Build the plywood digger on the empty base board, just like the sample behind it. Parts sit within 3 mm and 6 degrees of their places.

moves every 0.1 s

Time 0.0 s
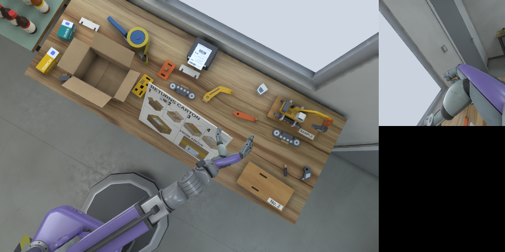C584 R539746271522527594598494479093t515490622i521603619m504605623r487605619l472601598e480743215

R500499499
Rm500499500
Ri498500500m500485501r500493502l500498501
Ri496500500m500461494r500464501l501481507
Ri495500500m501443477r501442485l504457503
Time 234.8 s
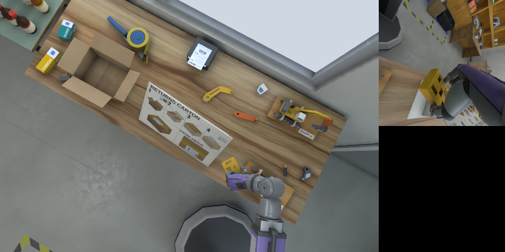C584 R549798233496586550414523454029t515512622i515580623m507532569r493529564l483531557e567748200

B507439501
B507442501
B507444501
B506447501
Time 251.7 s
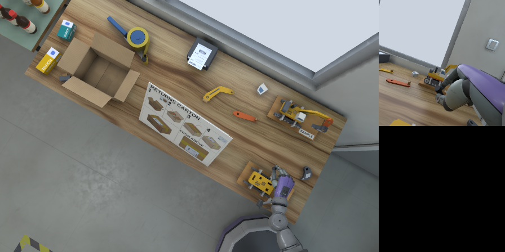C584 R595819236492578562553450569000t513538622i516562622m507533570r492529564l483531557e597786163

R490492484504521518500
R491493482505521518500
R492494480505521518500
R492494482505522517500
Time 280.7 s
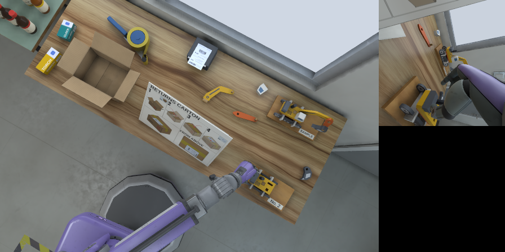C584 R565818234549583475548498588030t515513622i515580623m506536586r491532578l482532570e509770207

R488472513517484507500t500499500i500498500
R489472514518484504500t500504499i500493500m500500499r500499498l501500499
R490470518517485501500t500502500i500500501m500501500r500500499l500500501
R489467524511487498500t500501500
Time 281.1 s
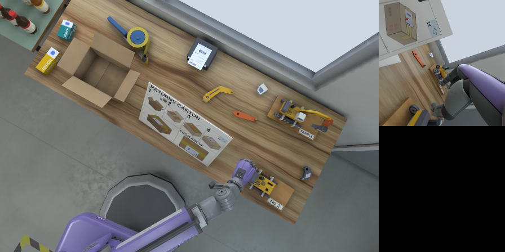C584 R560806241546589505529480594026t515515622i515577623m506536586r491531578l482532570e510763200

R489464528504491496500m500500501
R489465530498496495500
R490468528495499494500
R492475522496499495500
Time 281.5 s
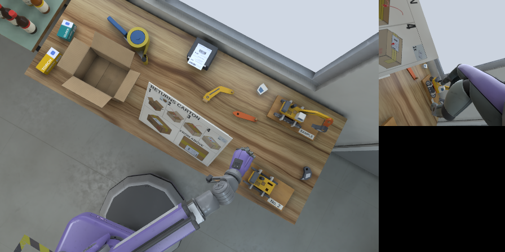C584 R556792253551585508520479596028t515515622i515580623m506536587r491532578l482532570e507753207

R495484514499499497500
R498492507
hold
hold
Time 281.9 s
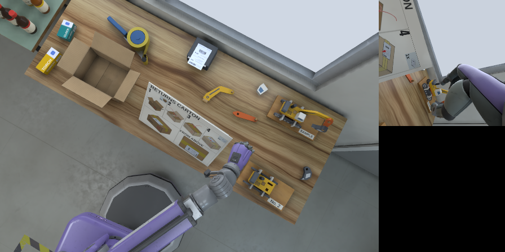C584 R555788257554584508518479596028t515515622i515580623m506536587r491532578l482532570e505750211

hold
R500500499500499500500
hold
B501494500
B503484500
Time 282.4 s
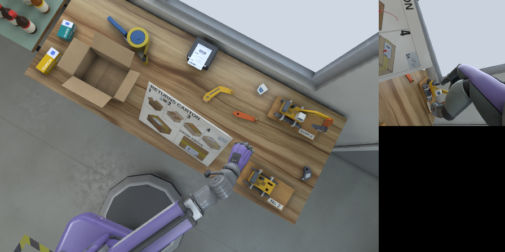C584 R555788257554584508518479596028t515515622i515580623m506536587r491532578l482532570e506750210

B506472500
B509461500
R502500499 B511453500
B512445499
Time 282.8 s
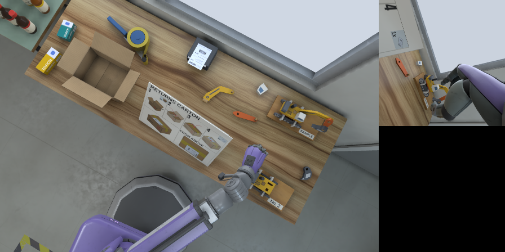C584 R571788254554584508518479596028t515515622i515580623m506536587r491532578l482532570e522750207

B513439499
B514436500
B515435500
B514437499
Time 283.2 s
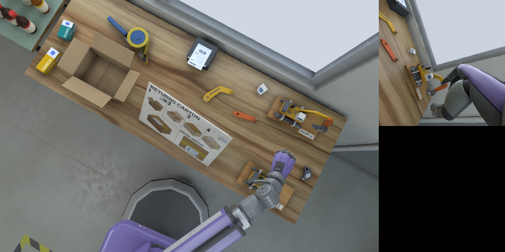C584 R598788248553584508518479596028t515515622i515580623m506536587r491532578l482532570e549750202

B513439499
B512444500
B511450500
B509460500
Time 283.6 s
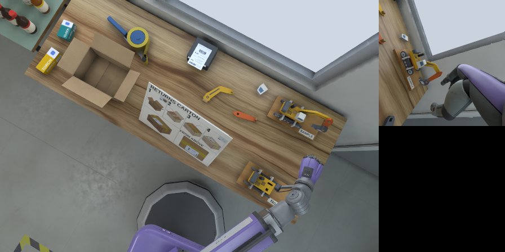C584 R623788243553584508518479596028t515515622i515580623m506536587r491532578l482532570e574750197

B507470500
B505480500
hold
hold
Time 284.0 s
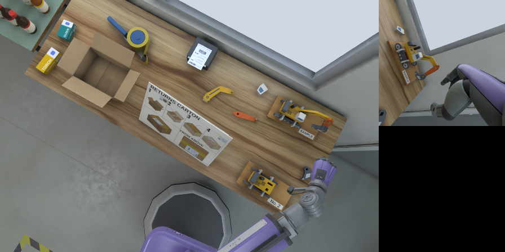C584 R633788242553584508518479596028t515515622i515580623m506536587r491532578l482532570e583750196

hold
hold
hold
hold
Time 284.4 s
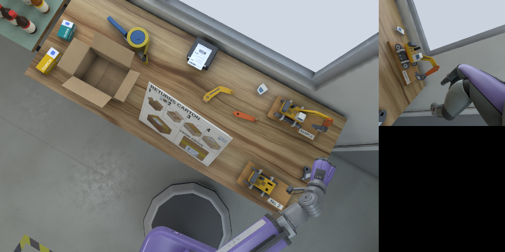C584 R632788242553584508518479596028t515515622i515580623m506536587r491532578l482532570e583750196

hold
R496502506500498500500
R492505514499495500500
R487508526499492500500
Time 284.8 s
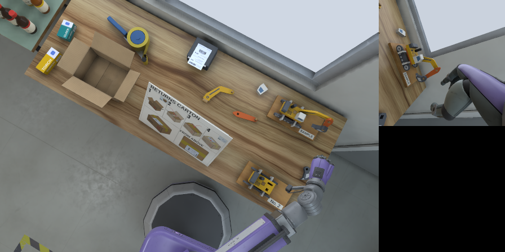C584 R630789245553584509515480597028t515515622i515580623m506536587r491532578l482532570e582751198

R483509534499489500500
R480511540500487500500
R478513543500486500500
R477515544500486500500
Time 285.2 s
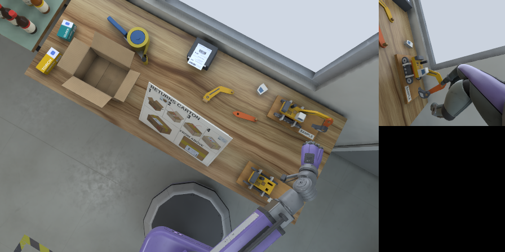C584 R622794261551584517498481598028t515515622i515580623m506536587r491532578l482532570e581754208

R478515544500486500500
R478516544500487500500
R478517544500487500500
R478519545499488499500
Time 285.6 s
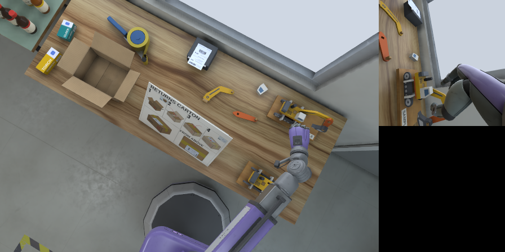C584 R613801280548584526480482596028t515515622i515580623m506536587r491532578l482532570e581760222

R478521545499488499500
R478522544499489499500
R479523544499489499500
R480524543498490498500
